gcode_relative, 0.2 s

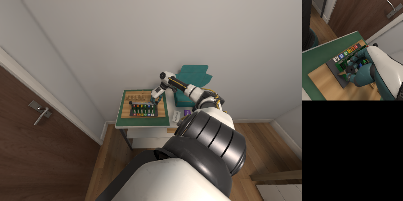R 363 -475 123, -1 0 -100, 39 92 -1, 17, tips 14 31 124, 24 63 125, 6 63 125, -10 40 62, -21 39 56. Base. Head -47 49. Camera 43 -63 753, 44 -48 -76, -74 -68 0

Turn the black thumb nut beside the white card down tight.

G91 G1 X-0.2 Y0.2 Z0.3 A-0.4 B-0.2 C-16.7 S2.7
M100 (ring) 0.0 -0.1 -1.7
M100 (little) -0.5 0.0 -1.6
